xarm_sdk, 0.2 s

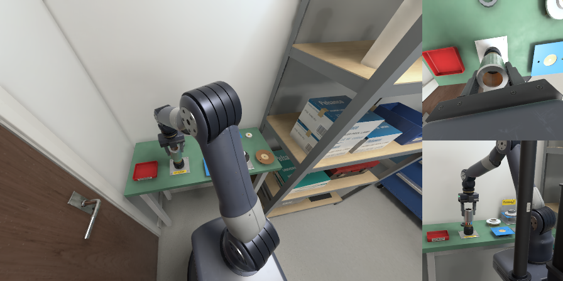R 504 181 136, 0 1 -100, 6 -100 -1, 58. Base. Camera 18 132 692, 66 -19 -72, -28 -96 0
arm.set_servo_cartesian([503.5, 180.9, 136.0, -179.7, 0.0, 3.7])
arm.set_gripper_position(444)
base.move(0.0, 0.0, 0.0)

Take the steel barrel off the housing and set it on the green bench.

arm.set_servo_cartesian([508.8, 183.2, 166.1, -179.8, 0.0, -9.5])
arm.set_gripper_position(367)
base.move(0.0, -0.1, 0.0)
